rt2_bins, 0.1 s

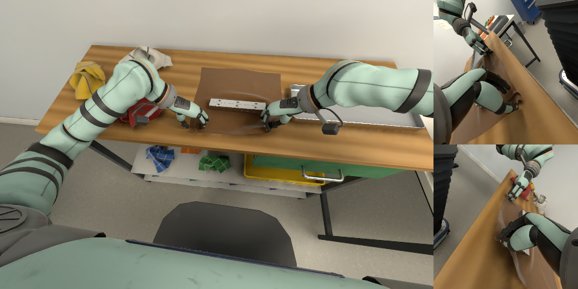R 420 -101 891, -6 2 -100, 20 98 1, 0, tips 12 41 102, 19 44 104, 3 46 104. L 410 127 870, 0 -2 -100, -12 99 -2, 30, tips 12 -18 105, 18 -61 105, 4 -61 106. Base. Head 8 55. Camera 145 10 1313, 43 8 -90, 14 -99 -2

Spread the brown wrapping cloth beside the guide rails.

0 128 128 128 128 128 128 255 128 128 128 128 128 128 128 128 128 128 128 127 128 128 128 158 128 128 128 128 128 128 128 128 128 128 128 128 128 128
